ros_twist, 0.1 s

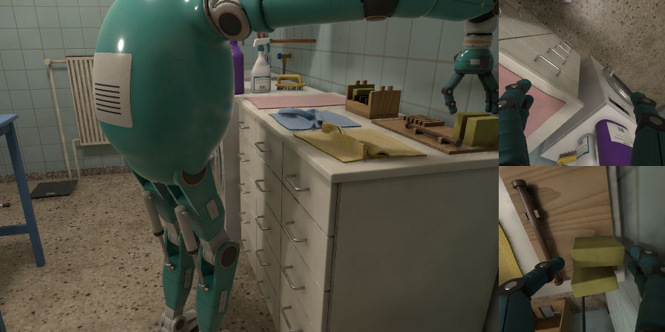R 353 -710 952, 0 0 -100, 68 -74 1, 84, tips 0 -31 144, 12 70 146, -12 71 147. L 400 272 1030, 14 0 -99, 0 100 0, 126, tips 0 75 145, 12 -74 147, -12 -74 147. Base. Camera -716 -889 1133, 72 61 -34, 64 -77 -1

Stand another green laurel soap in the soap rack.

right_twist: {linear: {x: 0.000, y: -0.001, z: -0.035}, angular: {x: 0.00, y: 0.00, z: 0.00}}
right_gripper: {position: 0.084}
right_thumb: {thumb_x: 0.000, thumb_y: 0.000, thumb_z: 0.000}
right_index: {index_x: 0.000, index_y: 0.000, index_z: 0.000}
right_middle: {middle_x: 0.000, middle_y: 0.000, middle_z: 0.000}
left_twist: {linear: {x: 0.000, y: 0.000, z: 0.000}, angular: {x: 0.00, y: 0.00, z: 0.00}}
left_gripper: {position: 0.126}
left_thumb: {thumb_x: 0.000, thumb_y: 0.000, thumb_z: 0.000}
left_index: {index_x: 0.000, index_y: 0.000, index_z: 0.000}
left_middle: {middle_x: 0.000, middle_y: 0.000, middle_z: 0.000}
cmd_vel: {linear: {x: 0.000, y: 0.000}, angular: {z: 0.00}}
